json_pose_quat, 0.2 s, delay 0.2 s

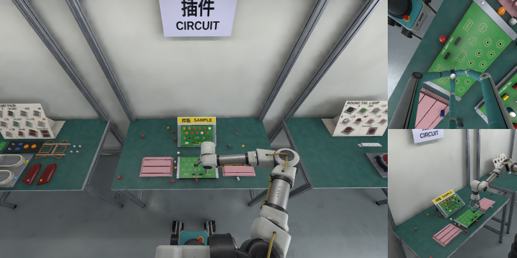R 506 -80 829, 7 0 -100, 99 10 7, 11, tips 0 -11 198, 11 7 199, -9 6 199. Base. Camera 76 -6 1882, 58 0 -81, 0 -100 0
{"arm": {"position": [0.506, -0.080, 0.829], "rotation": [0.025, 0.669, 0.742, 0.022], "gripper": 0.011, "thumb": [0.000, -0.011, 0.198], "index": [0.011, 0.007, 0.199], "middle": [-0.009, 0.006, 0.199]}, "base": [0.000, 0.000, 0.000]}

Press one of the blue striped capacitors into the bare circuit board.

{"arm": {"position": [0.506, -0.079, 0.821], "rotation": [0.028, 0.683, 0.729, 0.022], "gripper": 0.045, "thumb": [0.000, 0.018, 0.185], "index": [-0.029, -0.018, 0.174], "middle": [0.030, -0.018, 0.175]}}
